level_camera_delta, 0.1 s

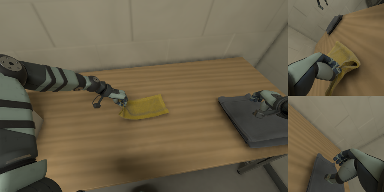R 430 425 319, 7 97 24, 24 -25 94, 45, tips 12 10 105, 18 68 105, 3 68 105, -11 69 102. L -117 577 441, 6 100 2, -97 7 -23, 0, tips 15 -40 101, 17 -50 106, 4 -46 105, -11 -41 102. Base. Head 14 49. Camera 653, 0 75 66, 100 0 0

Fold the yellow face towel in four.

R500500500500500500501t500500500i500500500m500500500r500500500 L515484503500500501500t504473482i500525488m500509495r500500500
